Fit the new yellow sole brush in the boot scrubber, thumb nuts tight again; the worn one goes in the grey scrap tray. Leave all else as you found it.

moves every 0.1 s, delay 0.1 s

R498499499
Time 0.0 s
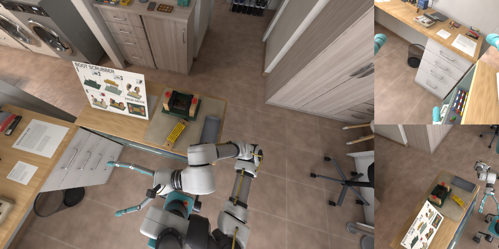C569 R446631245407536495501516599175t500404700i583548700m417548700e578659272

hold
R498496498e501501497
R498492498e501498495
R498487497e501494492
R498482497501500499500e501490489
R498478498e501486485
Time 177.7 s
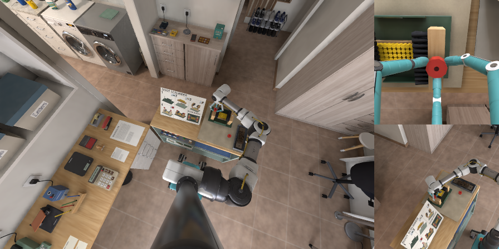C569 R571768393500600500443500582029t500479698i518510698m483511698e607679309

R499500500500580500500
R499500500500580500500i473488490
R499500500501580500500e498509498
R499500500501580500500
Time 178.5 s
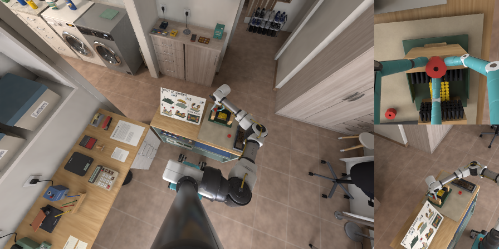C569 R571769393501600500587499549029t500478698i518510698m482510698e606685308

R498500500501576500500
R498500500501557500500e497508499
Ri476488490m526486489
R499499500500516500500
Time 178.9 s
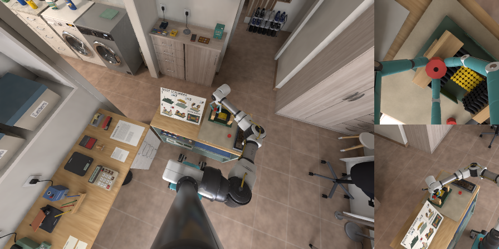C569 R571768393501600500596499473029t500478698i517511698m481510698e605688307

hold
R499500500500502500500
hold
Rt500513497i482490493m520489493
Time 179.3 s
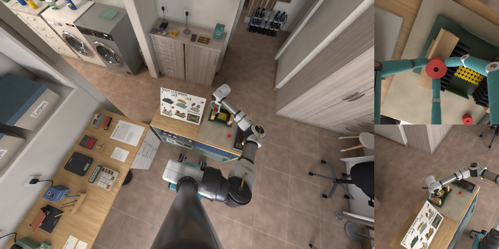C569 R571768393501600500591499459029t500478698i517511698m481510698e605688308

R499500500500499500500t500504499i494497498m507496498
R499500500500498500500t500499500i500501500m499500500
Rt500499500i501501500m499501500
R498499500500494500500t500498500i501501500m499501500
R498499500500475500500i502501500
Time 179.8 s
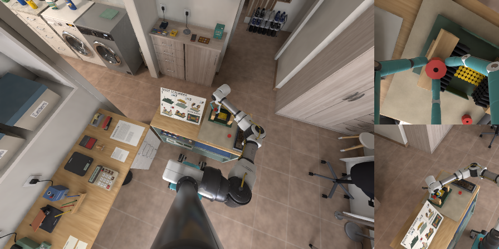C569 R571769393500600500592500460034t500476698i518512698m479511698e605688307

R498498499500453500500
R498498499500435500500e502490503
R499498499500426499500t500501500
R499498499500422499500
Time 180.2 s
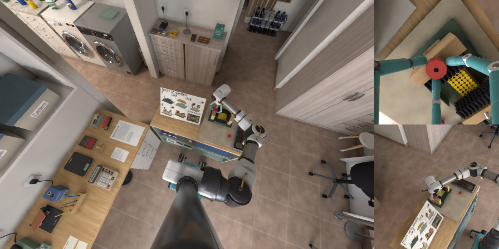C569 R571769393500600500600500505036t500475698i520513698m478512698e605687307

R499498499500421499500e502488504
R499498500499421500500
R499499500499421500500
R499499500499421500500
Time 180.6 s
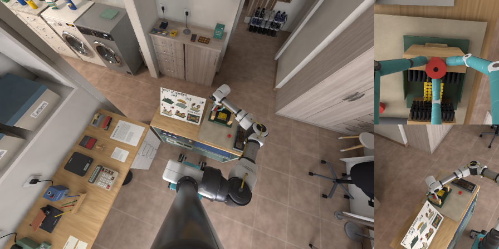C569 R571769392501600500564499577036t500476698i520513698m479512698e606684308

R499499499500420500500e502490502
R499499499500420500500
R499498499500420499500
R499498499500421499500t500501499
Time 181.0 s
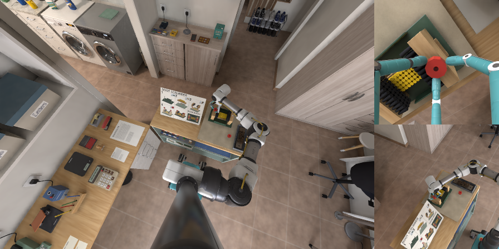C569 R571769393500600500487500599036t500475698i520513698m479512698e607681309

R498498499499421499500e499491503
R499498499499421499500t500501499
R499498500499420499500t500501500
R499498500499420500500i499499500e499491502
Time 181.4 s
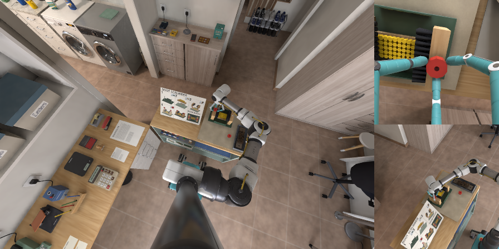C569 R571768392501600500418500557036t500476697i521513698m479512698e607678309

R499499499499420500500
R499499499500420500500
R499499499500421499500
R499499499500421499500t500499500i499498499e500494501
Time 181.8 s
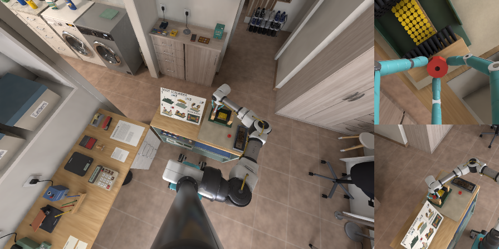C569 R571768392500600500403500477036t500477697i520514698m479512698e607676310

R499498499500421499500i498498499
R498498500500420500500i498498499
R498498500500420500500
R499498500500420500500e499495502
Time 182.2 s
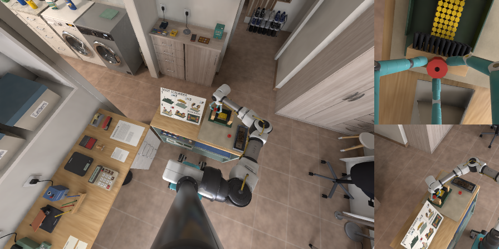C569 R571768392500600500451500413036t500476697i520513698m479512698e607674310

R499498499500424499500i499498500
R499498499500444499500
R498499499500466499500i499498500
hold
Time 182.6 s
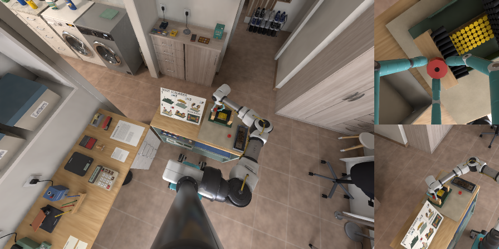C569 R571768392500600500521500402036t500476697i520513698m478512698e607673310

hold
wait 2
Rt500498502i502500501m499502501
R499499499500501500500t500500502i503501501
R499499499500502500500t500502501m499502501
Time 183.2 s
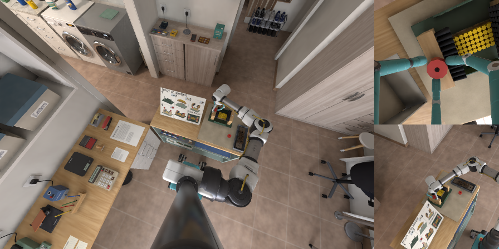C569 R571768393501600501530500404038t500474699i521512699m478513699e607673310

Rt500504500
R499499499500503500500t500501500i498499500m502498500
R499499499500508500500t500507498i489494497m512493497
R499499499500527500500t500515495i479488493m522487493
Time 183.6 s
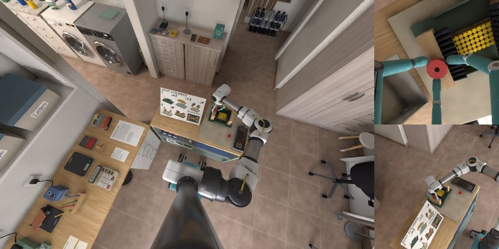C569 R571768393500600500527500404036t500477699i521512699m478513699e607673310

R499499499500548500500t500518494i478488492m523486491e499502500
R499498499500565500500i477489492
R499498499500573500500i477490492m522486491
R499498499501577500500i476490492e500504499
